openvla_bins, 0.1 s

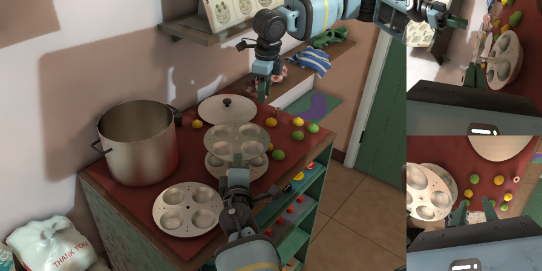R 179 -121 1004, 4 80 60, 44 -55 71, 35. L 89 62 871, 7 -60 79, 5 80 60, 3. Base. Camera 699, -4 -80 -60

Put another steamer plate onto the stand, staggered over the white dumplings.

128 128 128 128 128 128 82 128 129 129 128 128 128 0 128 128 128
